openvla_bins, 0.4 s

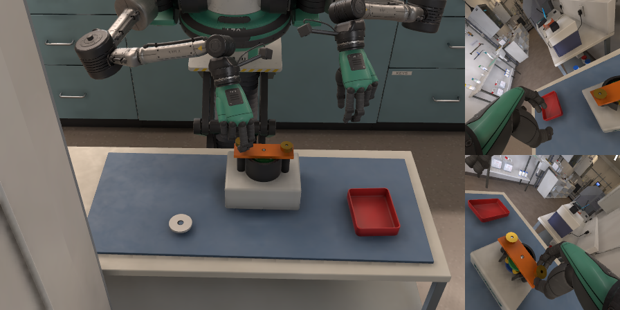R 20 -33 1267, 0 74 67, 30 64 -71, 21, tips 15 29 124, 23 66 125, 7 65 125, -9 41 58, -21 40 52. L 259 -103 1246, 0 74 67, -21 -65 73, 37, tips 15 -21 124, 23 -73 125, 6 -73 125, -10 -40 66, -22 -39 59. Base. Camera 1808, -1 -75 -67

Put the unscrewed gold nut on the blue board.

128 123 123 128 128 128 17 128 128 128 128 128 128 128 128 128 127 129 127 128 129 127 128 128 128 128 128 128 100 128 128 128 128 128 128 128 128 128 128 128 128 128 128 128 128 128 128
